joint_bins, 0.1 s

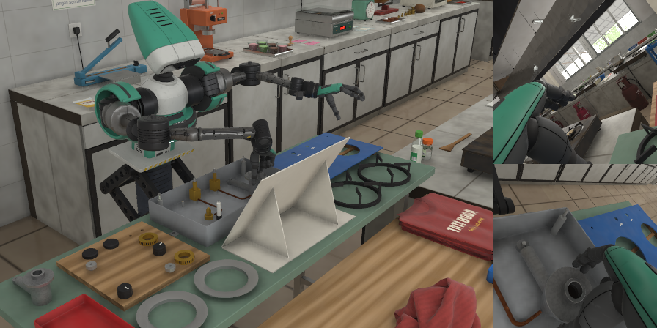R joints 104 20 -95 75 130 -77 -69, 485 26 83, -7 -6 -100, -51 86 -1, 88, tips 15 -5 124, 24 98 125, 7 98 125, -10 41 64, -21 39 58. L joints 119 101 -105 122 12 -49 78, 556 495 222, 64 30 -71, -64 -30 -71, 96, tips 15 12 123, 21 -106 124, 4 -106 125, -13 -107 122, -28 -104 102. Torso joints 189. Base. Camera 1584 -1305 872, -60 70 -40, 76 65 0

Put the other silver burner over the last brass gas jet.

128 128 128 128 128 128 128 236 128 127 128 128 128 128 128 129 128 128 128 128 128 128 129 128 128 128 128 128 128 128 255 128 128 128 128 128 128 128 128 128 128 128 128 128 128 128 128 128 128 128
